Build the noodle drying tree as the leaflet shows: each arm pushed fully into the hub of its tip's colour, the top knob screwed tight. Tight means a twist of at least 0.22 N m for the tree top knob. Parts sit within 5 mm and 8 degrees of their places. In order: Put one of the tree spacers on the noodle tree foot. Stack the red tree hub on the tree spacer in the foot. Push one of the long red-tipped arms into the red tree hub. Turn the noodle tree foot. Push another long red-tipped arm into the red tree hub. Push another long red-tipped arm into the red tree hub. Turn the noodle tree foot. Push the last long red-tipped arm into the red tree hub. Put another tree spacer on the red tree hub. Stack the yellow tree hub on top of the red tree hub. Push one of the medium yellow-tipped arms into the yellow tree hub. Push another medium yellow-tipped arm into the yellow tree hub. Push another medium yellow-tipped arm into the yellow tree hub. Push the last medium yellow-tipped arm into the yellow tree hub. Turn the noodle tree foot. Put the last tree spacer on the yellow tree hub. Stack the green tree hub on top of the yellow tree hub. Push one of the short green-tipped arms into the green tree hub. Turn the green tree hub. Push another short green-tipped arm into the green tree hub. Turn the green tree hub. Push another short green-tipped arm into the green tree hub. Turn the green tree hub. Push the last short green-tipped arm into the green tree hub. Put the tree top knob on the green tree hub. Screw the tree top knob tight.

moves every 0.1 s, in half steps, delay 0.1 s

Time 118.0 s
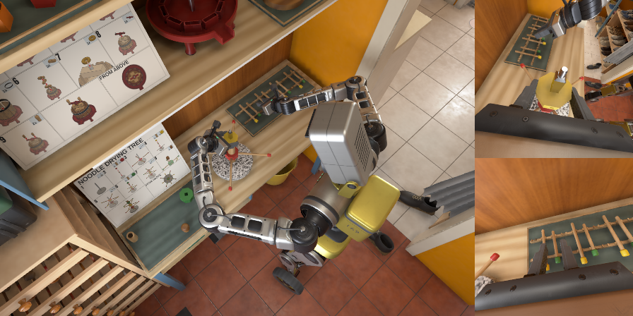C564 R524835495450564558576500565026e621781472 L491810430555566551567502426059e476772331

L500504500
L500504500
L498506500
L498506500
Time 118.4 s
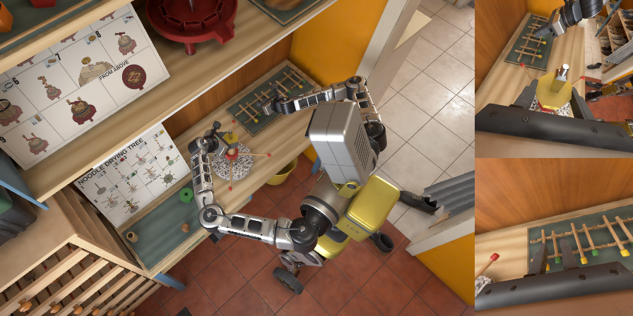C564 R524835495450564558576500565026e621781472 L491811430555566551567502426059e477773331

L500508500
hold
hold
hold
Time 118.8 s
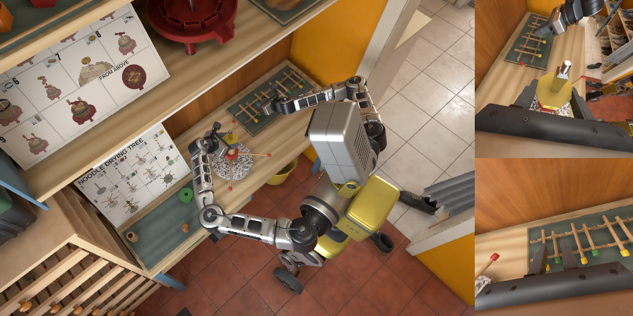C564 R524835495450564558576500565026e621781472 L491812430555566551567502426059e477773331

hold
hold
L498500500500500502500
hold
hold
hold
L500500500
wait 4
L500508500
L500520498
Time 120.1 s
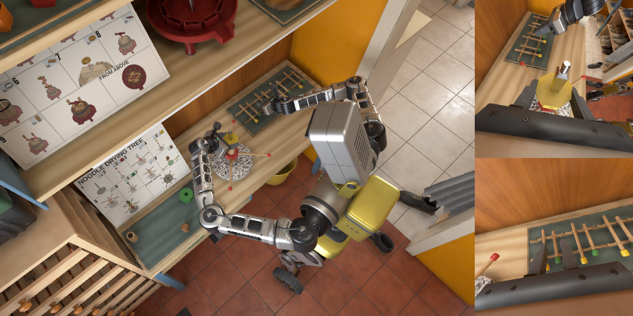C564 R524835495450564558576500565026e621781472 L491812430555566551567502426059e477773331

L500534498
L500538500498502500500
L500526500
L500514500
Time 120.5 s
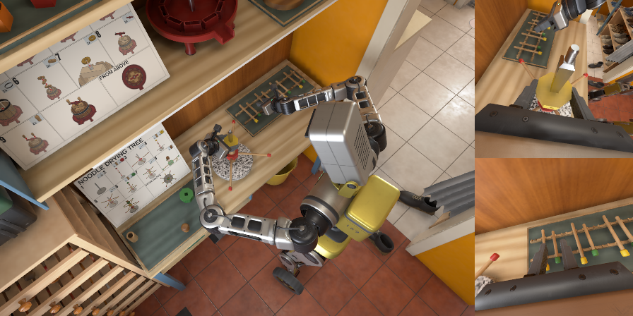C564 R524835495450564558576500565026e621781472 L491818430555566551567502425059e477776332

L500508500
hold
hold
hold
R492510492 L500504500500500500518
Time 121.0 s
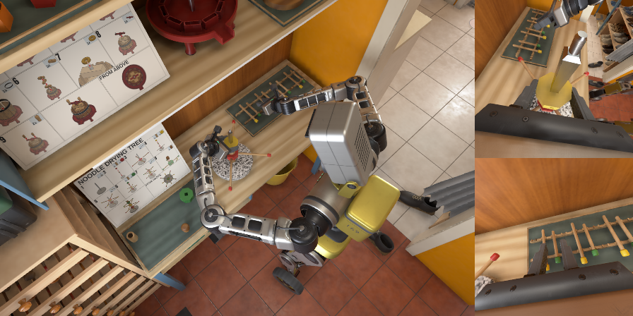C564 R524835495450564558576500565026e621781472 L491819430555566551567502425059e478777332

R483520483 L498502498
R477532471 L492496492
R472536467 L483486485
R477532471 L469476473498498502500
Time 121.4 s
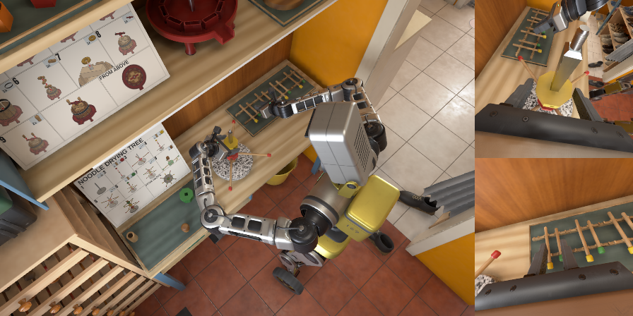C564 R521839491450564558576500565026e617784471 L490820429555566551567502425077e477777331

R485522481 L460462468496496502464
R491512486 L467442472494490504500
R496506494 L475422481490484508500
R498502498 L488404495484478511500
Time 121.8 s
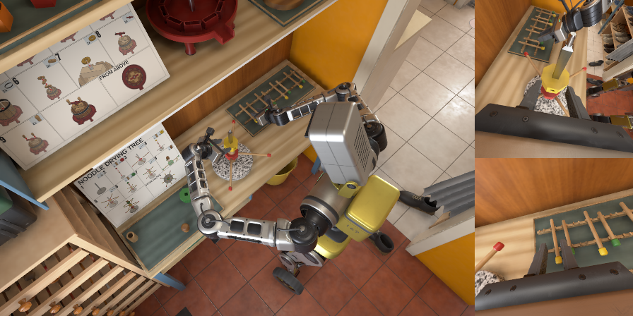C564 R517844486450564558576500565026e612788469 L482809422550569552571501429041e475768324

L500398506481472513500
L507412512479464513500
L507434512478456511500e506422510
L504464510478448507500
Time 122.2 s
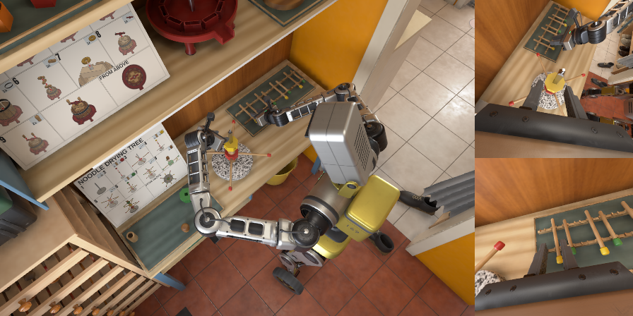C564 R517845486450564558576500565026e612788469 L482789423531581550586499448041e475751325

L502486510478440507500
L502498508478438505500
L504500508480436503500
L504502506480436499500
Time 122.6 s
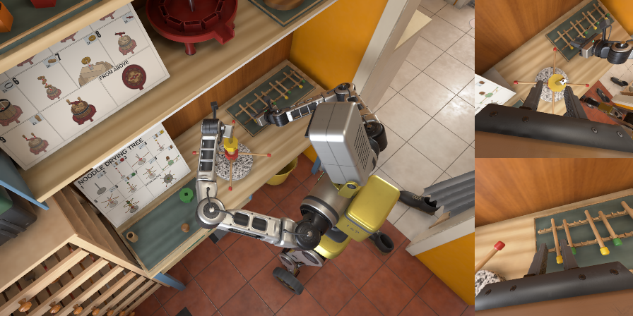C564 R517845486450564558576500565026e612788469 L482786425508589545599499484041e477743328

L504502504482436495500
L504502502484434493500
L504502502484434493500
L504502502484436493500
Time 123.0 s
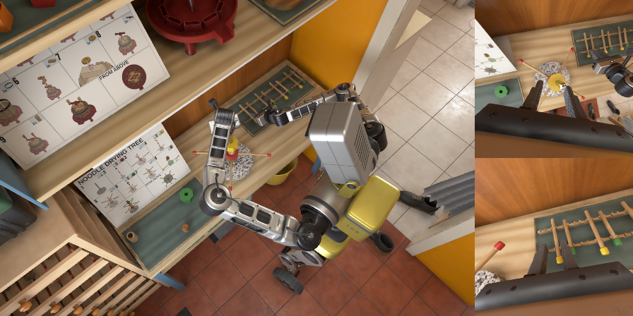C564 R517845486450564558576500565026e612788469 L483786426492594532594497533041e481735336

L506502502486436493500e530476545
L506502500488434491500
L508500500490434490500
L508500502492436490500
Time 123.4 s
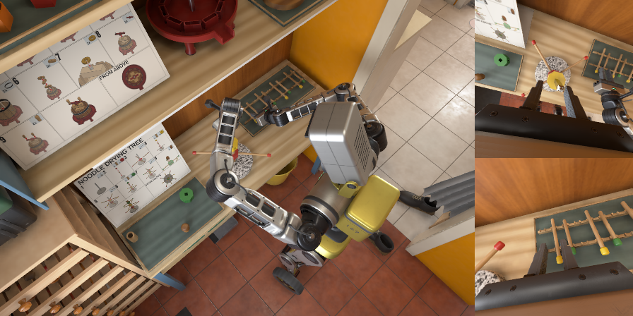C564 R517845486450564558576500565026e612788469 L484787426486598516567498574041e487731346

L508500504496436490500
L508500504498434490500
L506500502500434490500
L506502504502434492500
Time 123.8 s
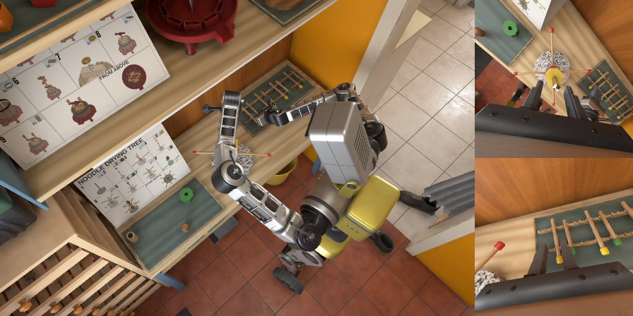C564 R517845486450564558576500565026e612788469 L486787427488599505523498597041e491730352

L508502504500434492500
L508500504500434490500
L508500504502434490500
L508500504502438492500
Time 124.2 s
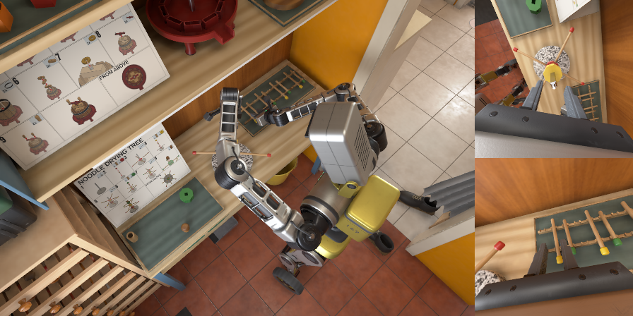C564 R517845486450564558576500565026e612788469 L488787427494600500473498596041e493731355

L506500504500448492500
L504500504500464494500
L502500502500478498500
L502500502500488500500
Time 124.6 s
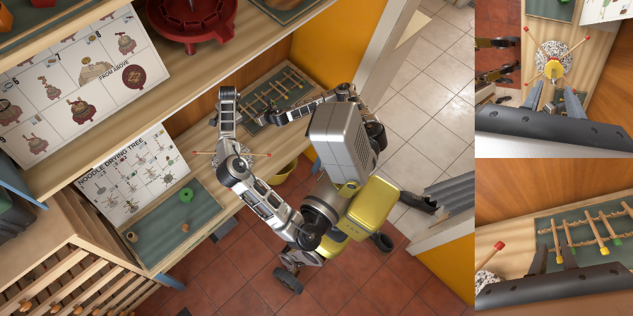C564 R517845486450564558576500565026e612788469 L489787428499600500438500579041e494731356

L502500502500494498500
hold
hold
hold
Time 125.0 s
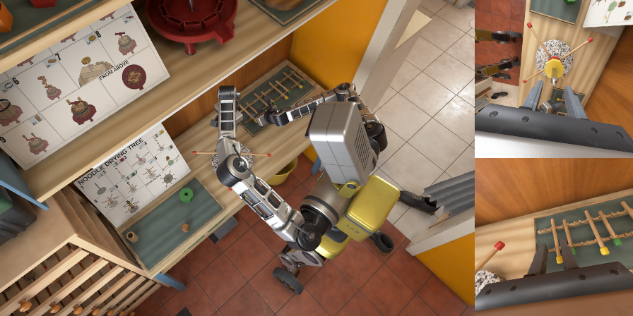C564 R517845486450564558576500565026e612788469 L489787428500600499434501575041e495731357

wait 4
R500504500
R502506500
hold
hold
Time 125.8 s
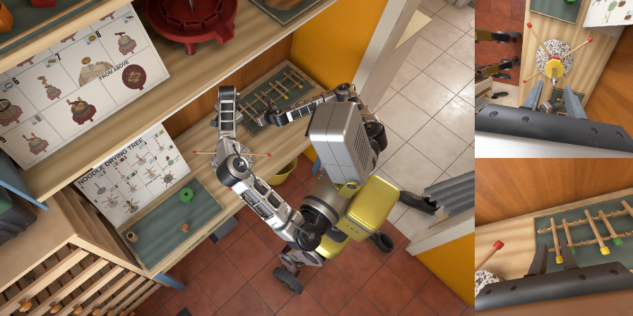C564 R517845486450564558576500565026e612789469 L489787428500600499434501575041e494731357

R498502502 L500502500
R494510508 L500510498
R489522515 L500524498
R479538525 L498542500
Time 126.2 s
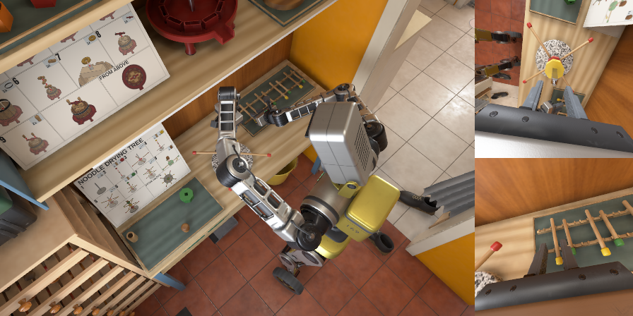C564 R516847487450564558576500565026e611789469 L489788428500600499434501575041e494731357

R472550533500498500500 L498556500
R472552535 L498556500
R475544529 L500550498
R483530521 L500534498502500502500
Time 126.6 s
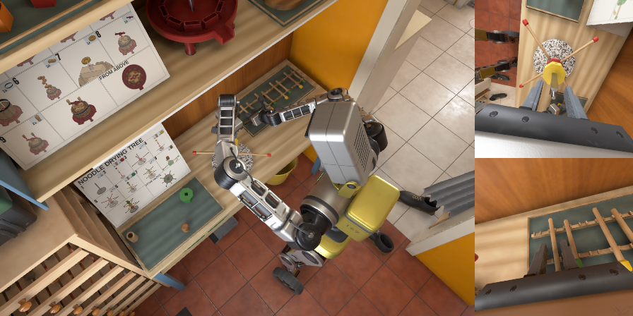C564 R510857494450564558575500566026e605793466 L489800428500600499434501575041e492736357

R491518512 L498520500
L500508500
L500502500
R500500500
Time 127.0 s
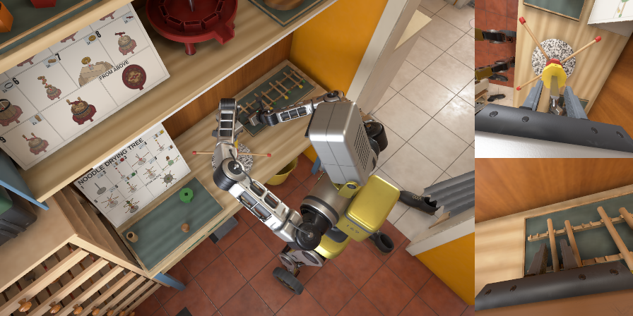C564 R508861497450564558575500566026e602795464 L489804428500600500434500575041e491738357

hold
R500500500500500500474 L500500500500500500460
L500500500500500500460
L500500500500500500476
R500500500
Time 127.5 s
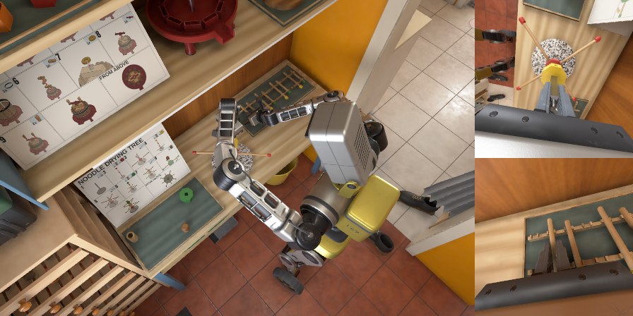C564 R508861497450564558575500566009e602795464 L489804428500600500434500575013e491738357

L500500500500500500500
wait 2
R500488500
R500474496
R501454486500498500500
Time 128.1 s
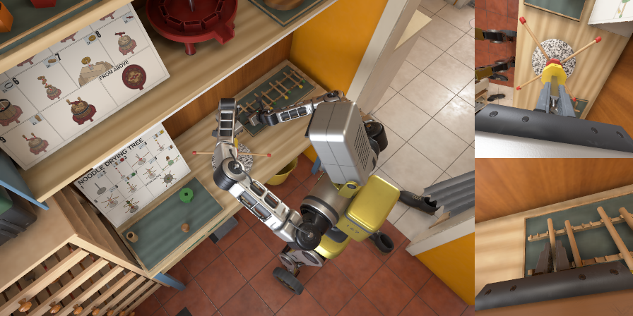C564 R508860496450564558575500566009e602794464 L489804428500600500433500574014e491738357

R503438472500496500500
R506424452500494500500
R507418436500490500500
R508420420500488500500
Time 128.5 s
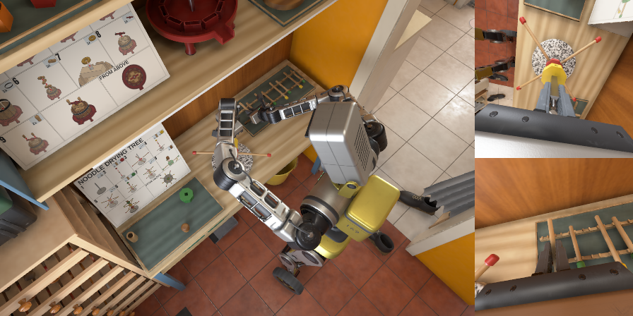C564 R509847490448564556573500568009e606789468 L489804428500600500433500574014e491738357

R510424409500488500500 L500498500
R511430401500486498500 L500494500
R511438395500486500500 L500490500500500500500
R513446391500486500500e482488501 L500482500500498500500
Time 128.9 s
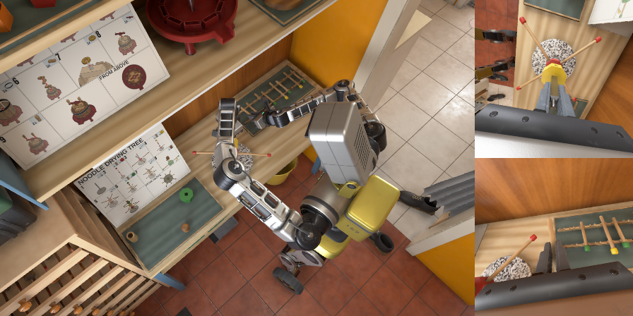C564 R512828468442564550565500576009e609784470 L489804428500600500433500574014e491738357

R513452387500484500500e472490499 L500476500500492500500
R515462383500484500500 L500472500500478500500
R514470379500484500500 L502470498500468500500
R514484377500484500500 L504474500502462500500
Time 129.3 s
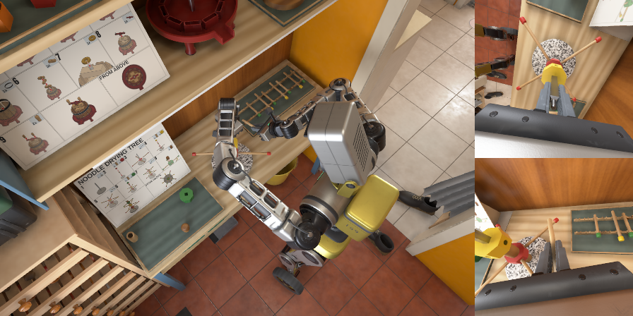C564 R515820447437564544557500582009e604783470 L489803428500600499428501569014e492737357

R515498383500484500500 L502482502502462502500
R505510402500486500500 L502476502502472500500
R494514424500488500500 L502480498500484500500
R484512455500492500500 L502492498500492500500e502496502
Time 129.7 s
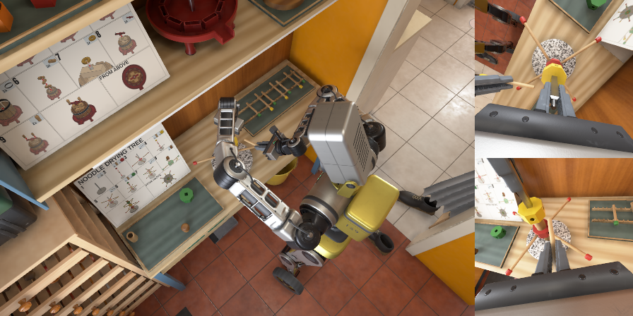C564 R517819423433564536548500588009e591788464 L489802428500600500412500547014e492736357

R475508481500494500500 L502504498e500500502
R476504499 L502498500e500500502
R484500505 L502498500e500502502
R492498504 L500498500e500500502
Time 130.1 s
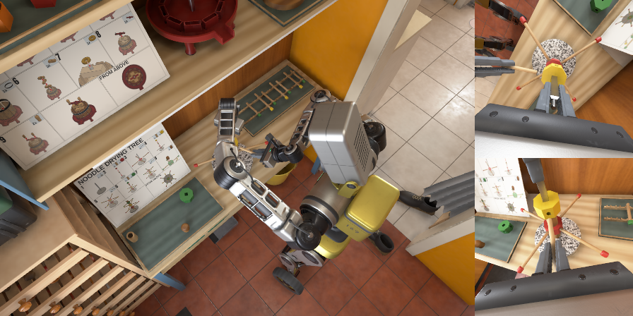C564 R512821417431564533543500590009e586789461 L489804428500600500410500544014e492736357

R494498502 Le502498504
R498500502
hold
hold
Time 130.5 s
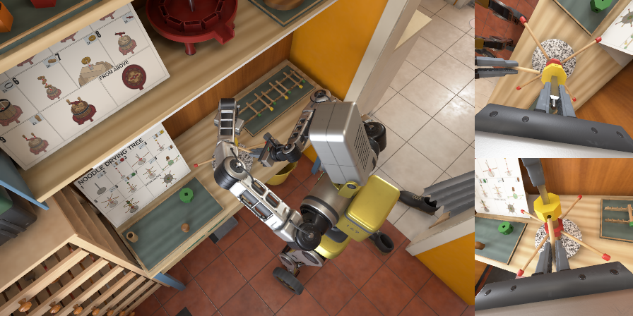C564 R511821418431564533543500590009e586789461 L489804428500600500410500544014e492736357

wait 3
R498500502
R496500504
R492498504
R490498504
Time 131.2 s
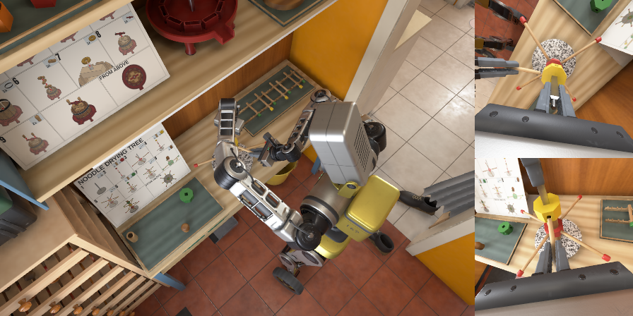C564 R511821418431564533543500590009e586789461 L489804428500600500410500544014e492736357

R490500504
R490500506
R490500504
R490500504
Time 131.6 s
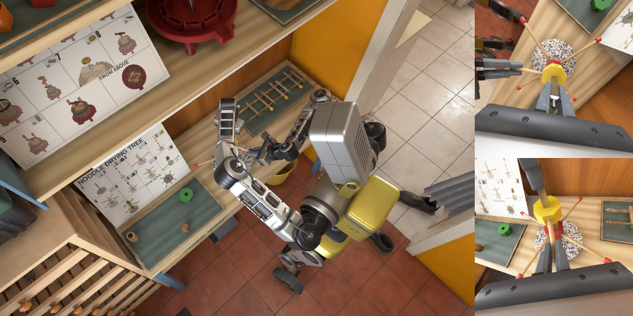C564 R508821419431564533543500590009e585788461 L489804428500600500410500544014e492736357

R490498504
R490498506
R490500504
R490500504
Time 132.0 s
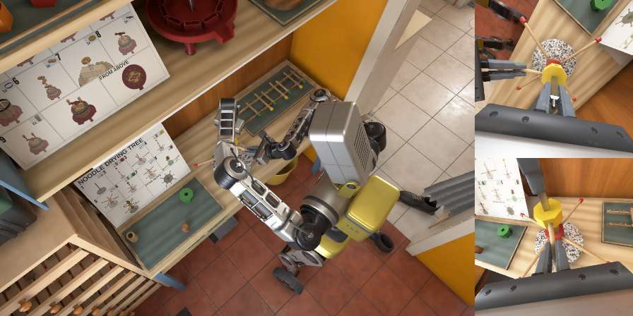C564 R506821420431564533543500590009e585788461 L489804428500600500410500544014e492736357

hold
R494500504
hold
R496500504
R500500500
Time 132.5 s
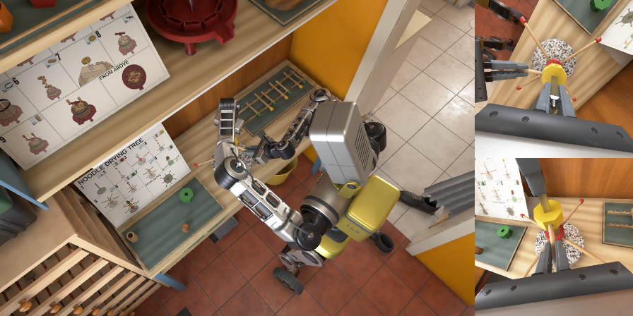C564 R505821420431565533543500590009e585788461 L489804428500600500410500544014e492736357

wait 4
R500500500 L500494500
hold
hold
hold
R500500500500500500517
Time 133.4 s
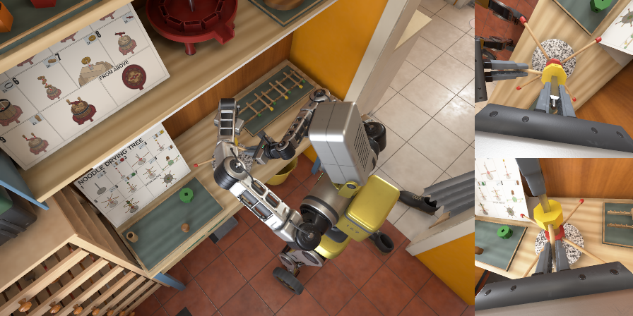C564 R505821420431564533543500590009e585788461 L489804428500600500410500544014e492736357

hold
hold
hold
R502494500
R504482500
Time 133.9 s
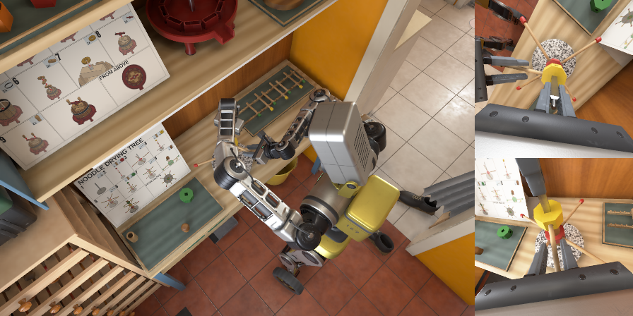C564 R505821420431564533543500590026e585788461 L489804428500600500410500544014e492736357

R508470504500502500500
R519458513500504500500
R530452533500506500500
R537456560500508500500 L500496502
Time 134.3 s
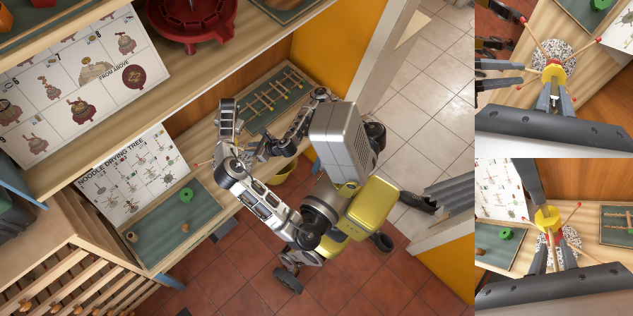C564 R507815422431564534545500589026e585785463 L489804428500600500410500544014e492736357

R540470586500512500500
R541490606500516500500 L500490500
R541508616500516500500 L500484500
R542524618500516500500 L500474500
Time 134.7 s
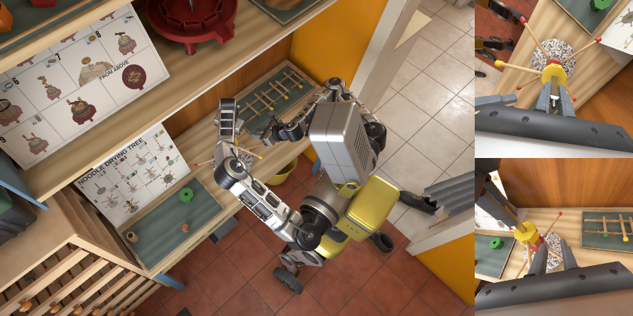C564 R516808443435564541554500584026e606778471 L489804428500600500410500544014e492736357

R541536616500516500500 L502466500500504500500
R541542612500516500500 L502462500502512502500
R543548608500516500500 L502466500502524502500
R541558606502516500500 L502474500502538500500
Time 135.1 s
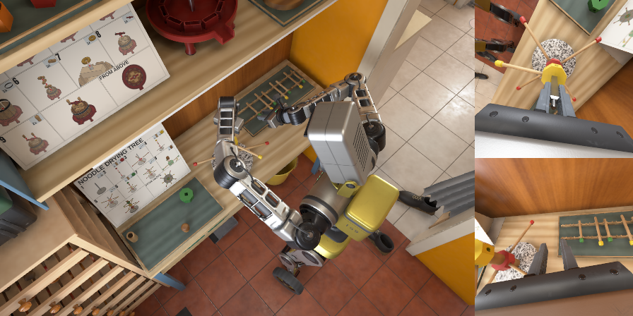C564 R524815465440565547562500578026e621777473 L489801428500600499412500548014e493735357

R539566602502514500500 L502480498500546500500
R537572596500514502500 L502482498500550500500
R534576589500512502500 L502480498500552500500
R532574577500510500500 L502480498502552500500
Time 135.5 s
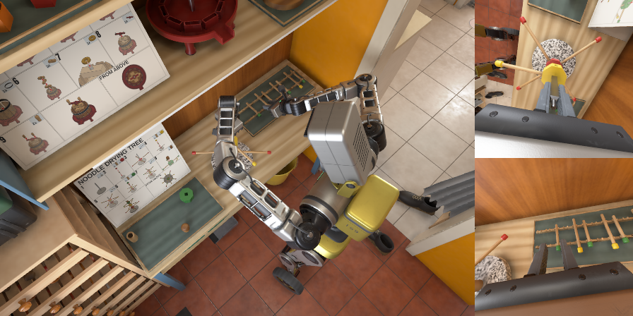C564 R531830488446565554571500571026e631778471 L489800428500600499434501575014e492736357

R525564559500510500500 L502482500502550500500
R516542537 L502482500502550500500
R509524520 L504482498500552502500
R506510510502502500500 L504480498500552502500
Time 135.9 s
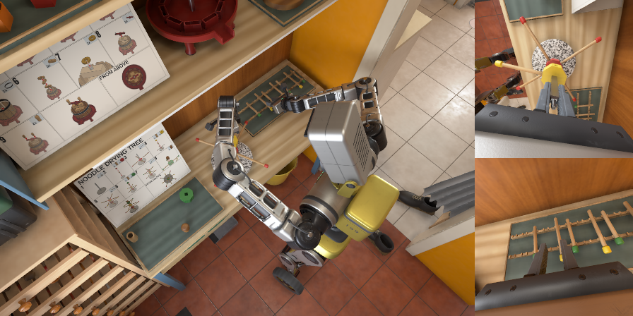C564 R537844503449565557575501566026e632782470 L488800428500600500474500596014e491738356

R504504504 L504480498500552500500
L502480500500552498500
L504482500502552500500
L504484500502548502500
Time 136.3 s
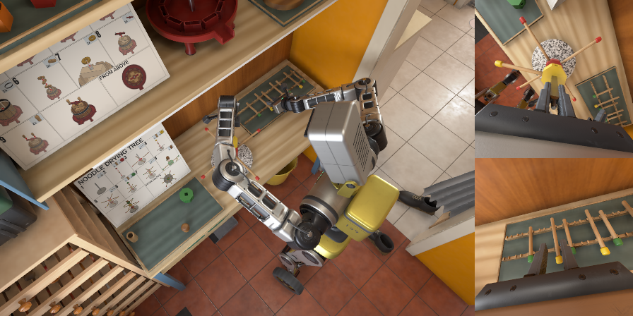C564 R537846504450564558576500566026e632782470 L489800428500600499515501599014e490740356

L502486498502542502500
L502492498500528500500
L504496498500516498500
L504500498
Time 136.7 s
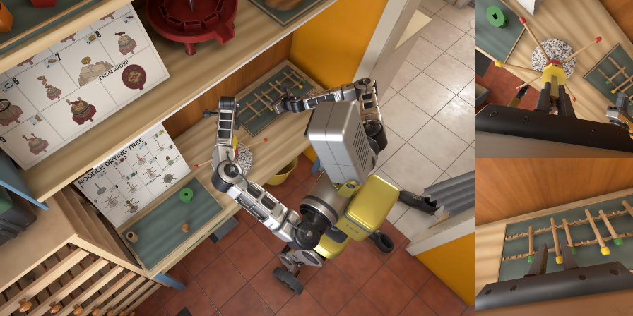C564 R537846504450564558576500566026e632782470 L488802428500600500542500591014e490742356

L502500498500502500500
L500496498
L500498498
hold
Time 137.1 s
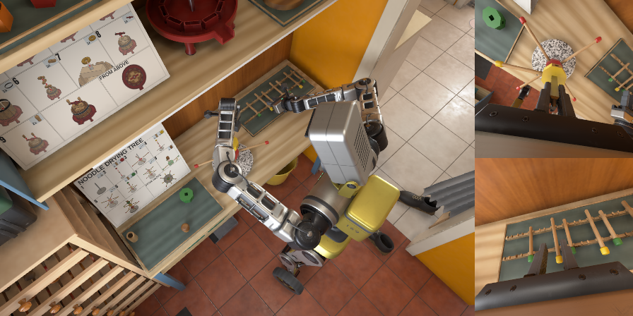C564 R537845504450564558576500566026e632782470 L489804428500600500544500590014e490742356

hold
R494508506 L498500498
R487520517 L498502500
R477538527 L498504500
R472550535 L498506500
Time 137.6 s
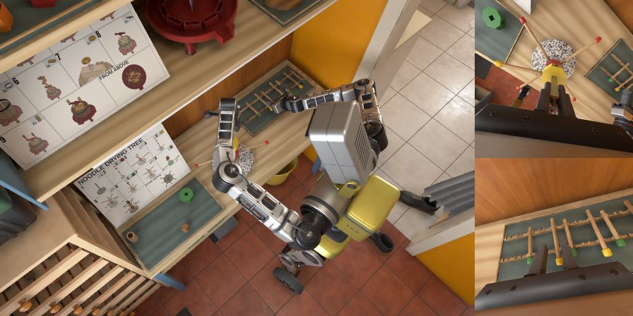C564 R536848505450564558575500566026e630784470 L489804428500600500544500590014e490742356

R470550535
R473542531
R481530523
R489520515
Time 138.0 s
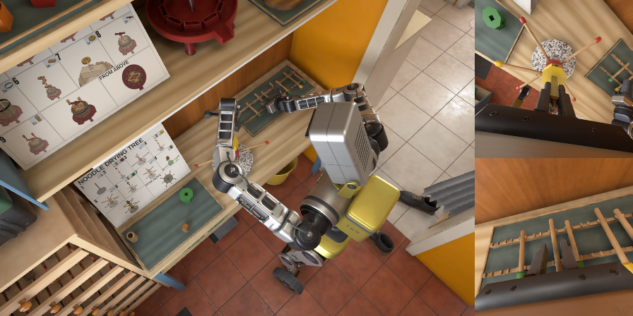C564 R529859513450564558575500566026e619790468 L489804428500600500544500590014e490742357

hold
R498502502
hold
hold
hold
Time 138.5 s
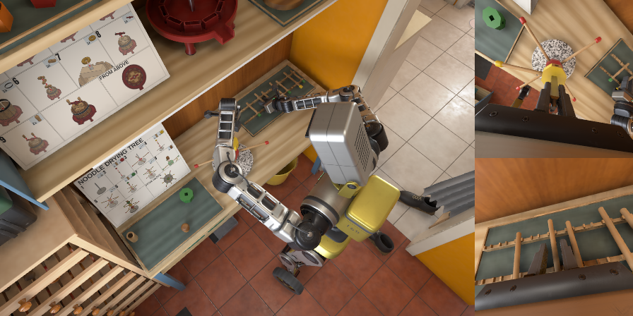C564 R528861515450564558575500566026e617791468 L489804428500600500543500590014e490742356

R500500500500500500474
hold
hold
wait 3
R500490500
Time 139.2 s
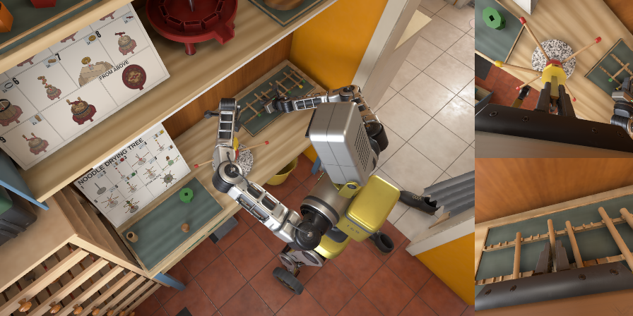C564 R528861514450564558575500566009e618791468 L489804428500600500543500590014e490742357

R500478496
R497464482500498500500
R494456464498496500500
R493454436498492500500
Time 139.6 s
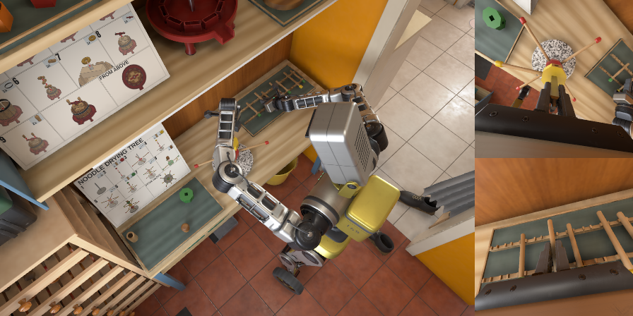C564 R528856513449564558575500566009e619789469 L489804428500600500543500590014e490742356

R490456412500488500500
R489460398500488500500e514486503
R487464390500488500500e504494502
R487466386500488500500e498498500
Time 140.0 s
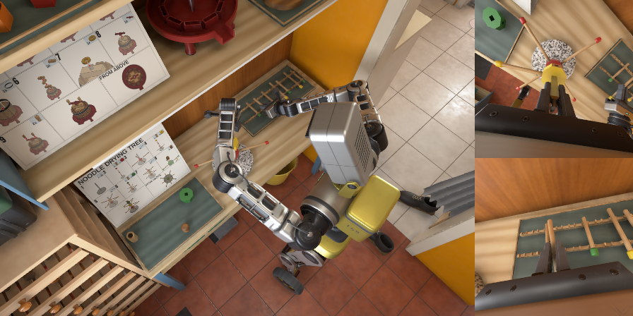C564 R526845492445564553569500572009e624785470 L489804428500600500543500590014e490742356

R487466386500486500500
R487464386500486500500
R487464386500486500500
R489466386500486500500
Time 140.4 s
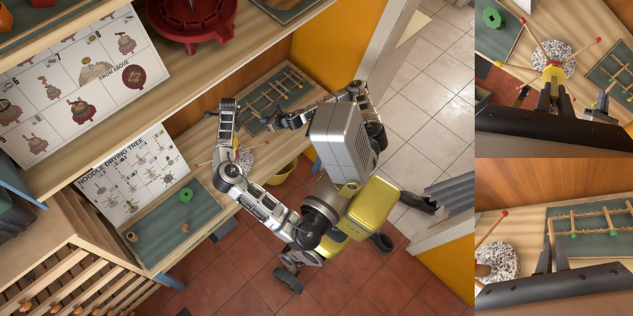C564 R524838470440564548563500578009e622786470 L489804428499600500543500590014e490742356

R489466386500488500500
R487466386500488500500
R487464386500486500500
R489464386500486500500
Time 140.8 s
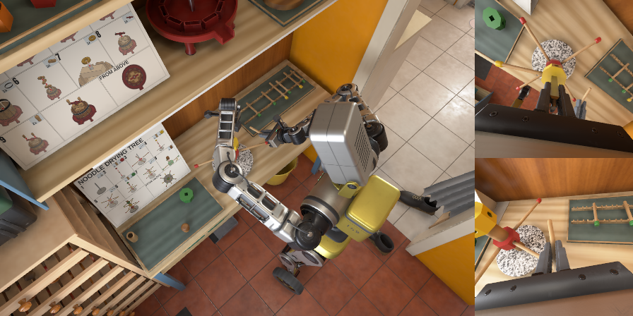C564 R522829441435564541553500585009e609791467 L489804428499600500543500590014e490742357

R487466392500488500500
R480470409500490500500
R475476431498490498500
R468486463
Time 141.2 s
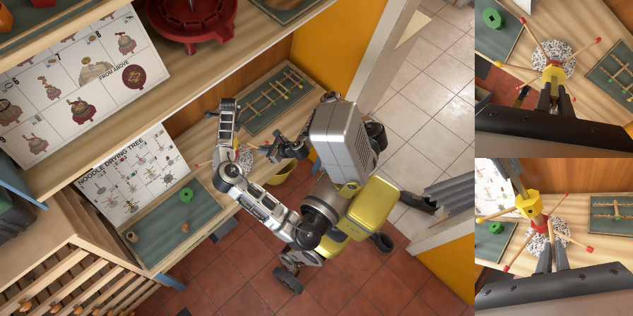C564 R520822421432564536547500589009e596795462 L489804428499600500543500590014e490742356

R465492490500496500500
R470496501
R480500505
R490502506
